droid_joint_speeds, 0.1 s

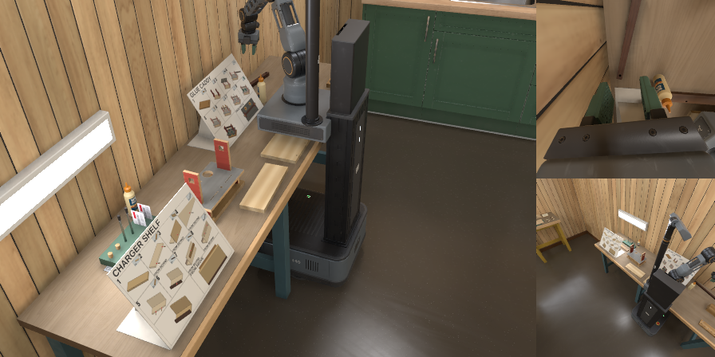R joints 37 25 106 2 45 -140, 431 -271 212, 8 -3 -100, -97 -22 -7, 40. Torso joints 561. Base. Camera -689 1923 1305, 34 -71 -61, -92 -40 -5

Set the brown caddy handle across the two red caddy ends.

[0.34, 0.52, -0.46, 0.02, -0.01, -0.06, 0.57, 0.000, 0.000, 0.000, 0.00]
